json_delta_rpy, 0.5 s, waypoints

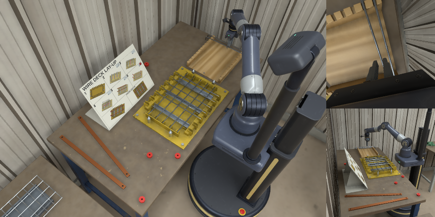R 441 -522 920, 0 0 -100, 0 -100 0, 16. Base. Camera -86 917 2220, 35 -46 -81, -80 -60 0

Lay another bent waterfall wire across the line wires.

{"arm": {"position": {"x": 0.5, "y": 0.2, "z": -30.4}, "grip": 0.00}, "base": {"forward": 0.1, "left": 0.0, "turn_left": 0.0}}
